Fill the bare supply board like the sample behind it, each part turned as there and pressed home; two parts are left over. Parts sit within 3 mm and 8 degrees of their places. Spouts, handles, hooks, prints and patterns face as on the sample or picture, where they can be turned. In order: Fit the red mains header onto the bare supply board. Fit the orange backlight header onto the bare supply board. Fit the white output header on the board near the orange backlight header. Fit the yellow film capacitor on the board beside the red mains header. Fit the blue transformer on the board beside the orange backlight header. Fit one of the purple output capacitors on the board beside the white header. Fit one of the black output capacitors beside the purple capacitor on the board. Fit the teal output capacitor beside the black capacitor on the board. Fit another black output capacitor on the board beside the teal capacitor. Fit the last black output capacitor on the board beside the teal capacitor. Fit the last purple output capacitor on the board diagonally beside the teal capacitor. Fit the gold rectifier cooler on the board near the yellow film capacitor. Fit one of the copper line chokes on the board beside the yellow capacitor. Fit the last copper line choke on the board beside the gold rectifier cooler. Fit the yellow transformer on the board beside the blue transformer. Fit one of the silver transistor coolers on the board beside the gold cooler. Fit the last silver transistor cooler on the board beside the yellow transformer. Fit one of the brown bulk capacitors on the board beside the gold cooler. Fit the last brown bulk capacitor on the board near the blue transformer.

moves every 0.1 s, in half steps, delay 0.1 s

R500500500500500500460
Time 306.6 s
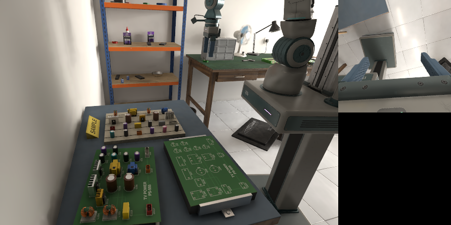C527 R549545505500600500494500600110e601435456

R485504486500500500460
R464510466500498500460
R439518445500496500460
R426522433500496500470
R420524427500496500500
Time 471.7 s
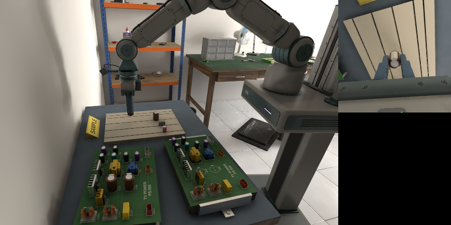C527 R468585416499600499499501600023e544478429

R577486416501550499500
R578496412500550500500
R578500412500550500500
R578500414499550499500
R578500414499550499500
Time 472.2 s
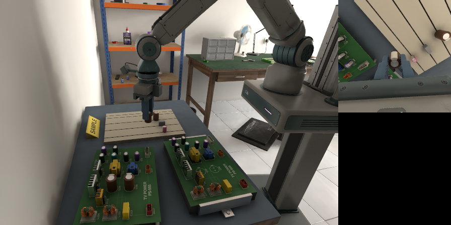C527 R489582394500600500543500590023e557469413

R577500413500550500500
R580500413500550500500
R580500413500550500500
R577498413499550499500
R577502413499550499500
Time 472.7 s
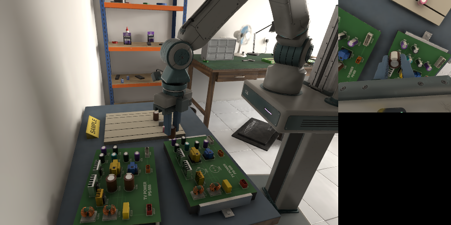C527 R510582372500600500578500563023e572466398

R575512414500550500500
R573526420501548499500
R552542445500536500500
R526550472500520500500
R507536493499508499500
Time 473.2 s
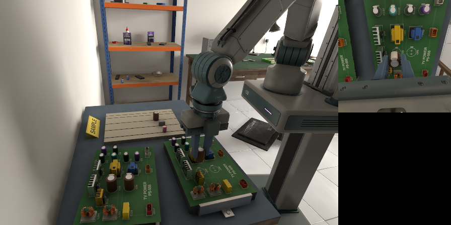C527 R527589353500600501596500529023e582471386

R501514499
R500500500
hold
R500500500
R500504500
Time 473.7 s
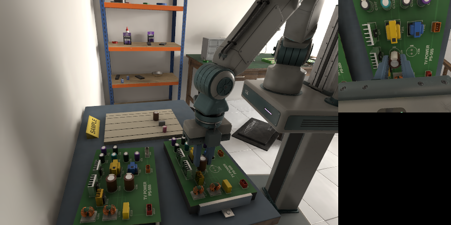C527 R527592353501600500596499527023e581472385

R501508501
R501510501
R500510503
R499510501
R500512500
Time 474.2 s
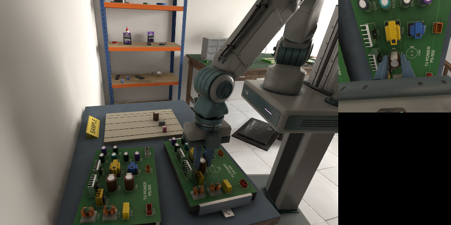C527 R527594353501600500596499527023e580473385

R500512500
R500514500
R500518500500500500500
R499500499
R500500500
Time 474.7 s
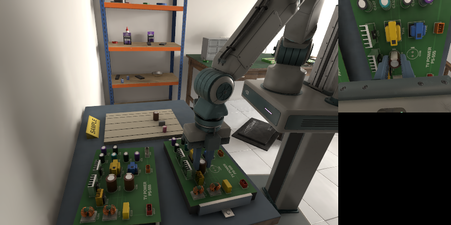C527 R527595353500600500596500527023e580474384

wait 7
R500498500
hold
hold
R500498500500500500510
R500498500500500500507
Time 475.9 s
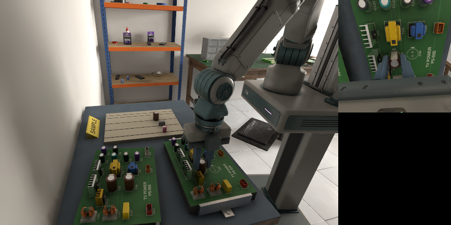C527 R527595353500600500596500527033e580473384

hold
hold
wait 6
R500484500
R500454500
R492440520500488500500
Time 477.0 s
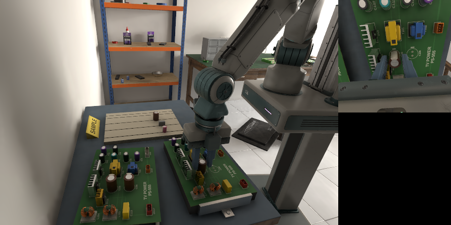C527 R527592353500600500596500527030e581471386

R476450554500462500500
R460472586500446500506
R452488600500442500500
R452498603500444500500
R451500605500446500500
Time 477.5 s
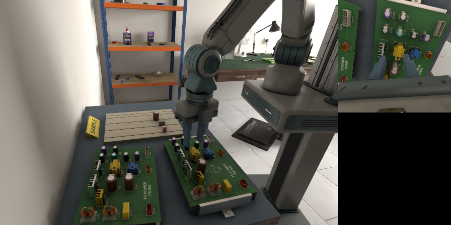C527 R519584370500600500580500560036e574463400

R452500606500446500500
R452500606500446500500
R452500606500446500500
R451500607500446500500
R452500606500446500500
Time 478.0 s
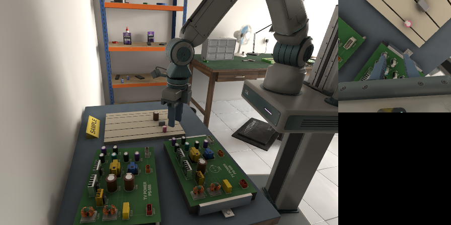C527 R506584397500600499542500591036e562461419

R451502605501446501500
R452508603501446501500
R453518602500446500500
R460532589500448500500
R469544565500454500500
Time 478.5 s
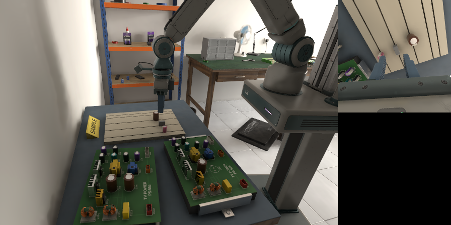C527 R493586424500600499495501600036e552465437

R483538536500466500500
R493520513
hold
hold
R500500500500500500500
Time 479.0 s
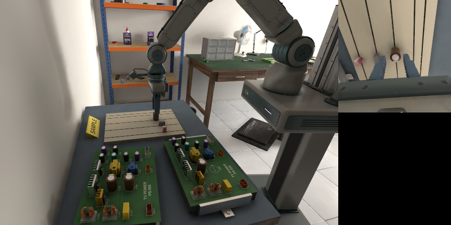C527 R490592431500600499475501597036e548468441

hold
hold
R500516503
R499530504
R500534503
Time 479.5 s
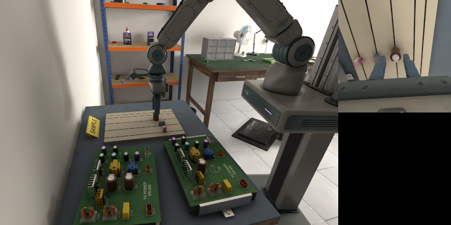C527 R490595431500600499475501597036e547470441

R500524500
R501514499
R500504500500500500464
hold
hold
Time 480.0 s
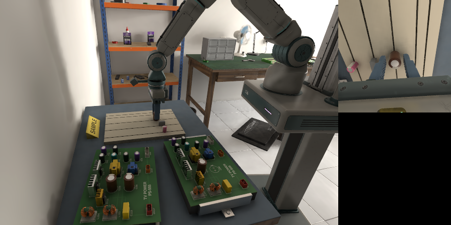C527 R489599431500600499475501597024e545472441

hold
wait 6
R500496500500498500500
R500472500500494500500
R503446494500486500500
R519432471501472501500
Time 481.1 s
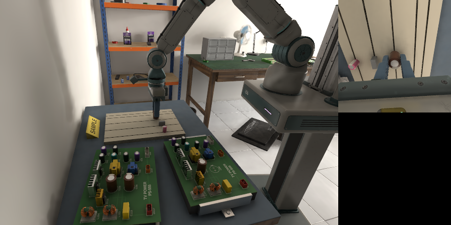C527 R490593431500600499471501596023e547469442

R537436444503458500500
R547450421501450499500
R553468412500448500500
R556486409500448500500
R558494406500448500500
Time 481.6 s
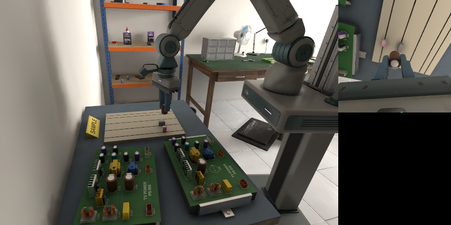C527 R502582412500600500434500575023e557459436

R558498404501448499500
R557498405500448500500
R558500406499448499500
R558500406499450499500
R557500405500450500500
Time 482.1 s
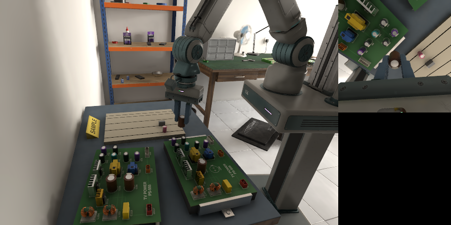C527 R517582388501600500407500537023e562458426

R557500405500448500500
R557500405500448500500
R555502407500450500500
R557512408500450500500
R551526417500452500500
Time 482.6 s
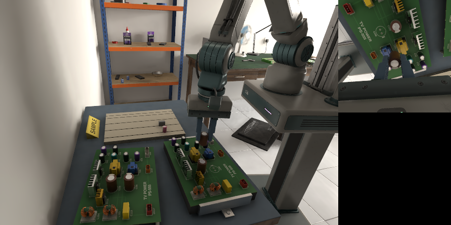C527 R532583363500600501400500491023e564460415

R534542444497464500500
R516550474497480500500
R504536496
R500512500500498500500
hold
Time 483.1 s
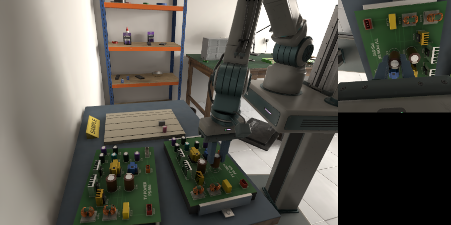C527 R537592356500600500404500474023e562466409

hold
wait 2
R500502500
R501508499
R501512499
R501510499
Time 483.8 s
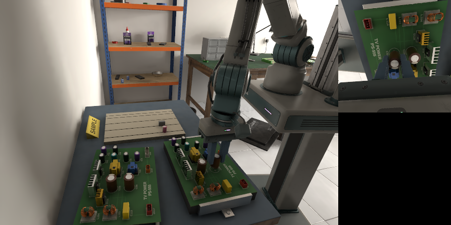C527 R537593356500600500404500474023e562467408

R500510500
R500510500
R501512501
R501512501
R501516501
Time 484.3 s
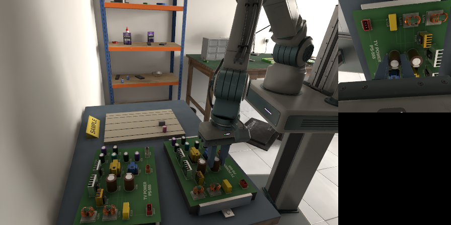C527 R538595356500600500404500474023e561468407

R500520500501500499500
R500500500
R500500500500500500500
hold
hold
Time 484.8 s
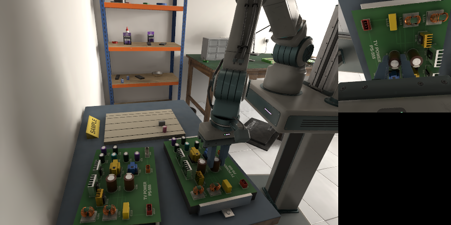C527 R537595356500600500404500474023e561468407

hold
hold
R500498500
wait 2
R500498500500500500510
R500498500500500500507
hold
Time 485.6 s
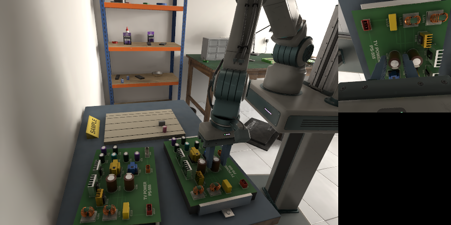C527 R537595356500600500404500474030e561468407

hold
R501482501
R501452501
R499422501
R499404504
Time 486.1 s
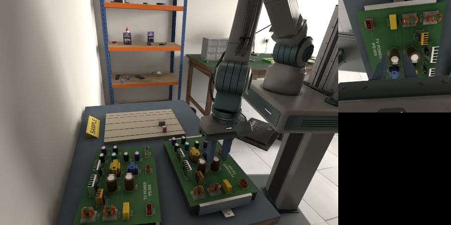C527 R537586356500600500404500474030e564463411

R493400513501500499540
R484400532501500499540
R473410554500502500540
R464424573500500500540
R462440575500500500500
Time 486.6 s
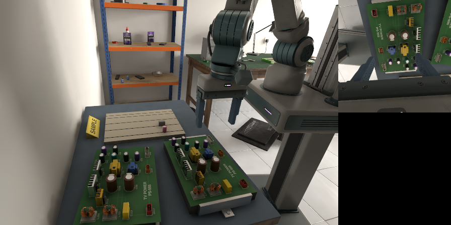C527 R532562366500600500403500474110e572451425

R466456565
R477472544
R491486521
hold
hold
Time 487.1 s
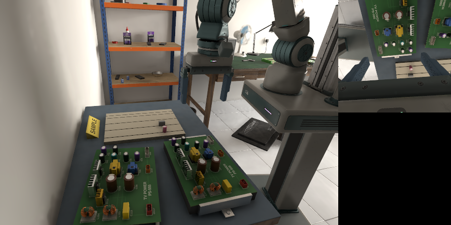C527 R527555375500600500403500474110e574447432

hold
hold
hold
hold
hold
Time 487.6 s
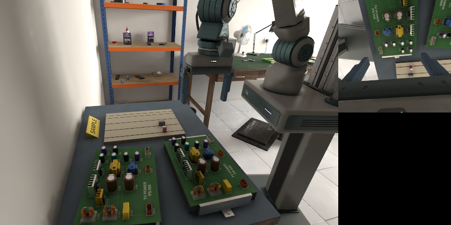C527 R527555375500600500403500474110e574447432

hold
hold
hold
hold
hold
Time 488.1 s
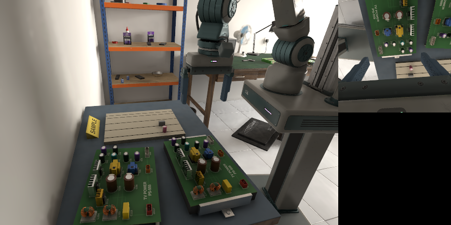C527 R527555375500600500403500474110e574447432

done
